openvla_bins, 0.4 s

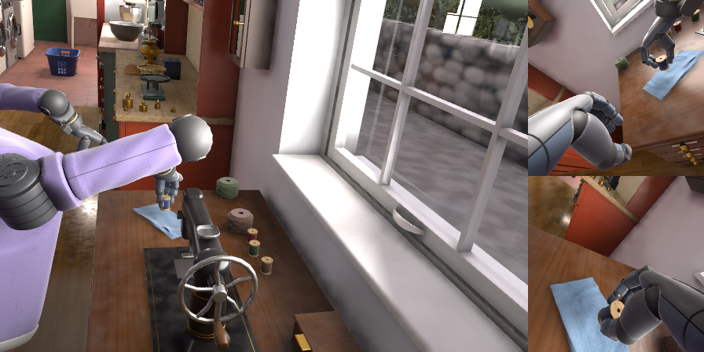R -280 67 1354, -13 92 37, 31 -32 90, 21, tips 17 18 106, 26 55 107, 7 55 107. L -496 -41 1381, -12 92 37, -78 14 -61, 30, tips 17 -17 105, 26 -63 107, 7 -63 107. Camera 664, 12 -92 -38

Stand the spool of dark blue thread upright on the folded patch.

126 130 129 128 128 128 18 128 128 128 128 128 128 128 128 128 128 128 128 128 128 128 93 128 128 128 128 128 128 128 128 128
